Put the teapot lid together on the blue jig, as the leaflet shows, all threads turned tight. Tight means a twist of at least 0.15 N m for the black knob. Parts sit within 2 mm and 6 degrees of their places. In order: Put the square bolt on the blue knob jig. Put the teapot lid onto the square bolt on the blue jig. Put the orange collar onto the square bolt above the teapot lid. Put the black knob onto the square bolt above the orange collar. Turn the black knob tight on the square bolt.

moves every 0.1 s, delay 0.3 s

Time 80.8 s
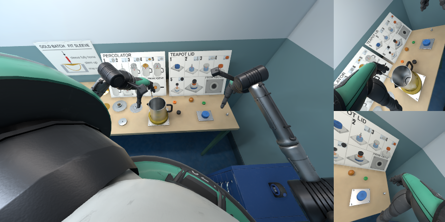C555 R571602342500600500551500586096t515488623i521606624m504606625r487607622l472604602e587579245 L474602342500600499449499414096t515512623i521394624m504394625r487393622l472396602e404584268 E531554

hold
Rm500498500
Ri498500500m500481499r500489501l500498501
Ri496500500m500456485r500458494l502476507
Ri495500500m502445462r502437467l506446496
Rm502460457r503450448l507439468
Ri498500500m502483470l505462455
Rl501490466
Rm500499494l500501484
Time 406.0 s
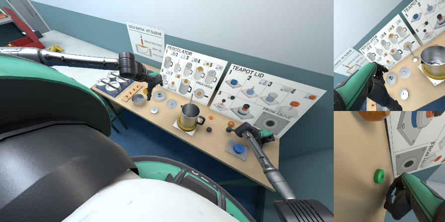C555 R634655300553563443574499567000t518537606i519552608m507544567r490542559l479541554e581590234 L484600351500600500449500414071t515512623i515397625m506456574r490460566l479461560e394527305 E531554

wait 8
Rt500501499i500498499
R500499500t501500500i500499500
Rt500499500i500501500
Rt500498500i500502500
R500500499t500497500i500503500
Rt500495501i499507500m500500501r500500501l500500501
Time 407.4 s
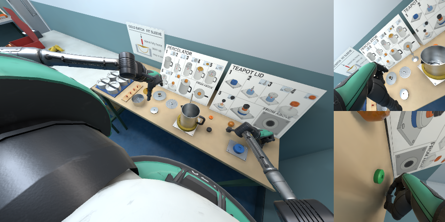C555 R634655300553563443574499567000t518536606i519552609m507544568r490542560l478541555e581590233 L484600351500600500449500414071t515512623i515397625m506456574r490460566l479461560e394527305 E531554

Rt499491501i498512500m500500502r500499503l500500502
Rt499492501i498511499r500498503
Rt499496499i499507499m499500505r500498503l500500502
Rt500500499r500500502
Rr500500502
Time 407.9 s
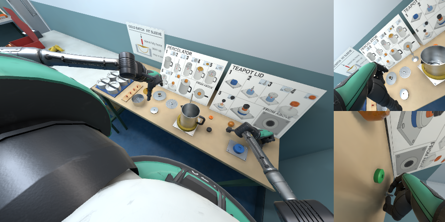C555 R634655300553563443574499567007t518530607i518560609m507544569r490542562l478541556e581590233 L484600351500600500449500414071t515512623i515397625m506456574r490460566l479461560e394527305 E531554

Rl501498502
Rm500500501
Rl500499501
R500498500
R500494500
R500489500
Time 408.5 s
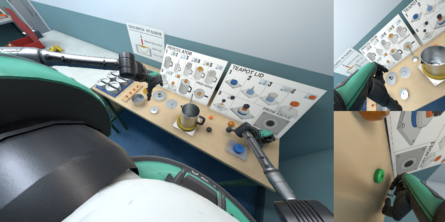C555 R634655300553563443574499567013t517527606i517567608m506543574r490540566l479539559e581590233 L484600351500600500449500414071t515512623i515397625m506456574r490460566l479461560e394527305 E531554

R500484500
R500481500
R500478499
R500481499
R500488500
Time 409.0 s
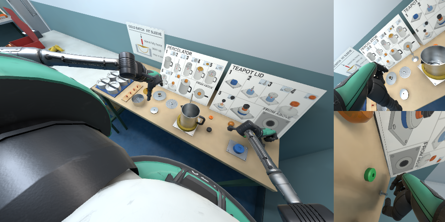C555 R634649300553563443574499567013t517527606i517567608m506543574r490540566l478539559e582590231 L484600351500600500449500414071t515512623i515397625m506456574r490460566l479461560e394527305 E531554

R501494500
hold
R500499500
hold
hold
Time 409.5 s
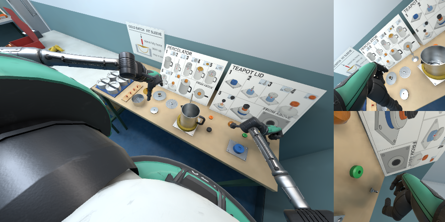C555 R634642300553563443574499567013t517527606i517567608m506543574r490540566l478539559e585590229 L484600351500600500449500414071t515512623i515397625m506456574r490460566l479461560e394527305 E531554

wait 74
R500500500504497505500t500501500i500499500
R500499500508493510500
R500499499510492512500t500503499i501497499m500500498r500501499l501500499
R500499500510492512500t500501500i500499500m501500500r500500501l501500501
R500499501510492512500t500502499i500498499m500500499r499500500l501500500
R501500501510492512500t500500501i500498501m500500501r500500501l500500501
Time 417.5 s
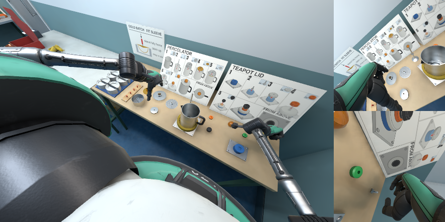C555 R634643300551569449571500571013t518528606i517567608m506543574r490540566l478539559e586590224 L484601351500600500449500414071t515512623i515397625m506456574r490460566l479461560e394527305 E531554

R501501500510493512500t500499500i500499500
R501501500510492511500t500503499i500497499m500500498r500501498l500500498
R501501499510492511500t500501500i500499500m500500501r499500500l501500500e510493479
R501502498510492512500t500502499i500497499m500500499r500500499l500500499
R502502498510493512500t500499501i500501501m500500502r500500501l500500501
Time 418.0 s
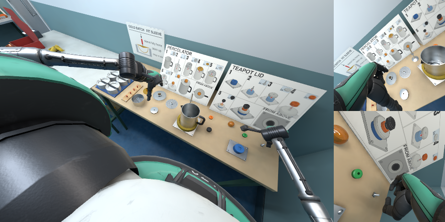C555 R634643301538589473558501581010t518529606i518564608m506543574r490540566l479539560e591589210 L484600351500600500449500414071t515512623i515397625m506456574r490460566l479461560e394527305 E531554

R502503498510492512500r500500501
R502501499511492512500
R502501498510493512500
R502501498509493510500
R502501498507494508500
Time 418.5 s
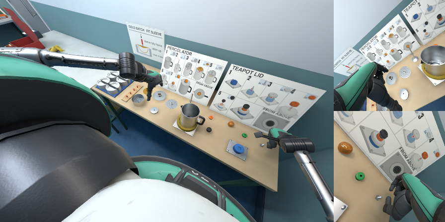C555 R634645302522597492547497588008t518531606i518564608m506543574r490540566l479539559e595586202 L484601351500600500449500414071t515512623i515397625m506456574r490460566l479461560e394527305 E531554

R502500499505497506500
R501500500503499504500
hold
hold
hold
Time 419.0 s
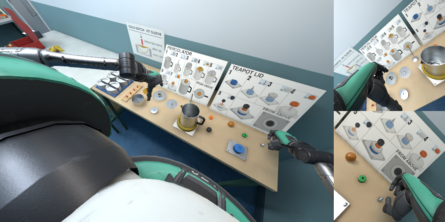C555 R634646302505600508538491592009t518530606i518564608m506543574r490540566l479539559e599582196 L484601351500600500449500414071t515512623i515397625m506456574r490460566l479461560e394527305 E531554

hold
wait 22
R500511499
R499522498
R499523498
R500518499
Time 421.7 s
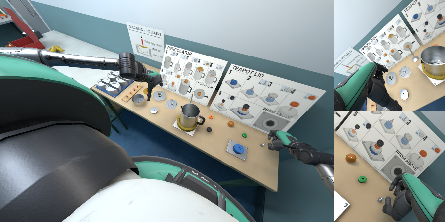C555 R634646302503600509538490592009t518530606i518564608m506543574r490540566l479539559e600582196 L484601351500600500449500414071t515512623i515397625m506456574r490460566l479461560e394527305 E531554

R500512500
R500507500
hold
R499501500
hold
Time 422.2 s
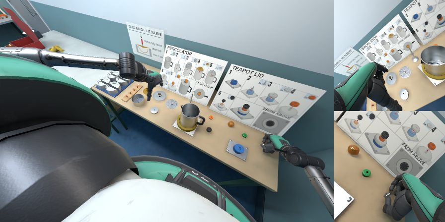C555 R634656301503600509538490592009t518530606i518564608m506543574r490540566l479539559e597584198 L484601351500600500449500414071t515512623i515397625m506456574r490460566l479461560e394527305 E531554

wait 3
Rt500504500i500495500
R501499499t500505500
Ri501495500
R500500500i501494500
Rt500501500
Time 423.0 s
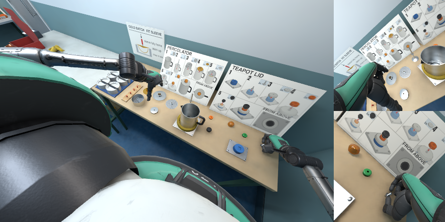C555 R634657301503600509538490592007t518531606i518563608m506543574r490540566l479539559e597585199 L484601351500600500449500414071t515512623i515397625m506456574r490460566l479461560e394527305 E531554

Rt500501500i500494500
Rt500502500i500495499
Rt500503500i500498499
Rt500500499i500498498r500500499
Rt500501498i500497498m500500497r500500497l500500498
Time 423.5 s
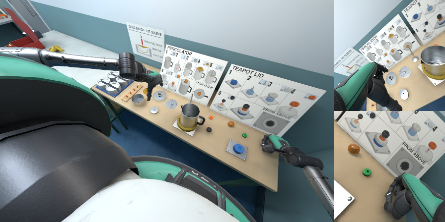C555 R634657301503600509538490592000t518536607i519554609m506543574r490540566l479539559e597585199 L484601351500600500449500414071t515512623i515397625m506456574r490460566l479461560e394527305 E531554

Rt501502498i501496498
Rm500500497r500500497l501500497
Rm500500497r500500497
Rt500503499i500498499m500500497l501501498
Rr500501498l500501498
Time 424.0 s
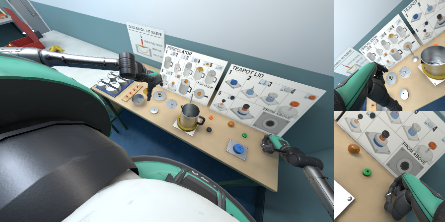C555 R634657301503600509538490592000t517536606i519553608m506543572r490540564l478539558e597585199 L484601351500600500449500414071t515512623i515397625m506456574r490460566l479461560e394527305 E531554

hold
hold
Rm500501499r500501499
hold
hold
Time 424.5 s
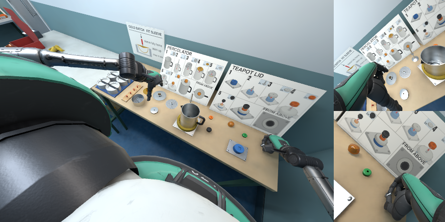C555 R634657301503600509538490592000t518536606i519552608m506543568r490541561l479540555e597585199 L484601351500600500449500414071t515512623i515397625m506456574r490460566l479461560e394527305 E531554

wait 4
R500496500
R500491500
R497485499
R491479498
R478475496
R465475494
R458478493
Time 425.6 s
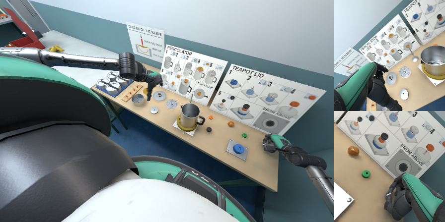C555 R633652301503600509538490592000t518536606i519552608m507544568r490542560l479540554e598583196 L484601351500600500449500414071t515512623i515397625m506456574r490460566l479461560e394527305 E531554

R454482492
R452488492
R454493493
R461501494
R472510495499499500500
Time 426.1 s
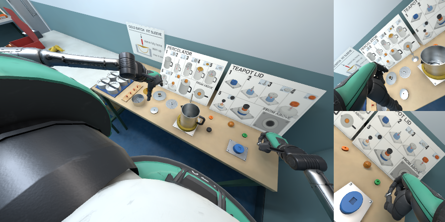C555 R615641298504599510538490592000t517536606i519552608m507544568r490542560l479540554e594584187 L484601351500600500449500414071t515512623i515397625m506456574r490460566l479461560e394527305 E531554

R485514498
R495514500
R499510500
R500505499
hold
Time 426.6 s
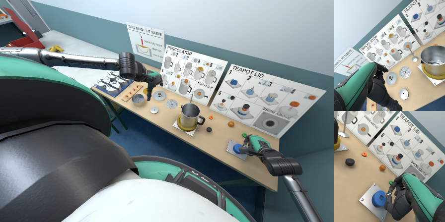C555 R597643295504600509537490592000t517536606i519552608m507544568r490542560l479540554e586589184 L484601351500600500449500414071t515512623i515397625m506456574r490460566l479461560e394527305 E531554

R500500500
hold
hold
hold
hold
hold
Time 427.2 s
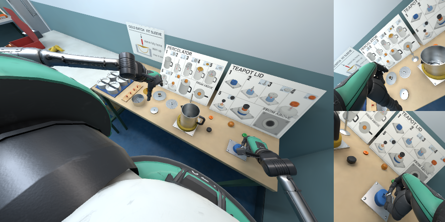C555 R597646295504600509537491592000t517536606i519552608m507544568r490542560l479540554e585589183 L484601351500600500449500414071t515512623i515397625m506456574r490460566l479461560e394527305 E531554

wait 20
R500500501496500499500
R500502502490500498500
R499503502487499497500
R500504502488499497500
R500505502488499497500
R500504502487499497500
R499503502488500497500
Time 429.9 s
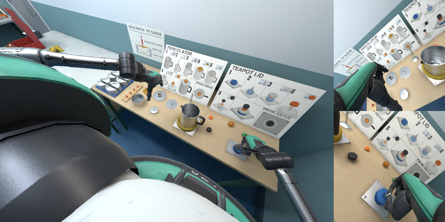C555 R597646295507600497536501593000t517536606i519552608m507544568r490542560l479540554e586590189 L484601351500600500449500414071t515512623i515397625m506456574r490460566l479461560e394527305 E531554

R499503501493500498500
R499503502
R500501502501500500500
R500500501504500501500
R500500500508500502500
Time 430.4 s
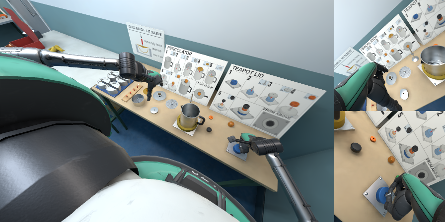C555 R597649295512597477536517592000t518536606i519552608m507544568r490542560l479540554e587592199 L484601351500600500449500414071t515512623i515397625m506456574r490460566l479461560e394527305 E531554

R500501499511500503500
R500501498514500504500
R501501498515500504500
R501501497516500504500
R501501497516500503500
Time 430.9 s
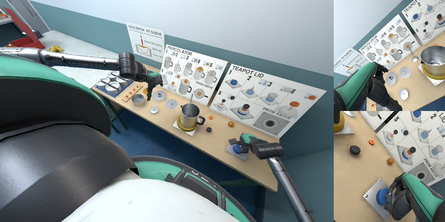C555 R597649296509599487536509593000t517536606i519552608m507544568r490542560l479540554e586592195 L484601351500600500449500414071t515512623i515397625m506456574r490460566l479461560e394527305 E531554

R501500497516500503500
R501500497511500503500
R500502499499500500500e504499501
R500502501491500498500t501502499i500499500
R500501501493500498500t500501500i500499500
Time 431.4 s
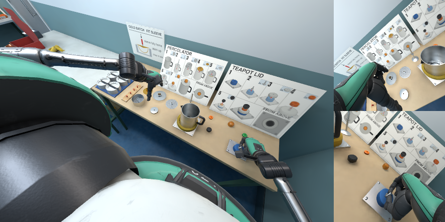C555 R597650295501598518536482592000t517536606i519553608m507544568r490542560l479540554e584589181 L484601351500600500449500414071t515512623i515397625m506456574r490460566l479461560e394527305 E531554

Rt500499500i500501500
R500500500499500500500t500498500
Rt500497500i500502499
Rt500496501i500503500
R500500500t500495500i499509500m500500502r500500502l500500502
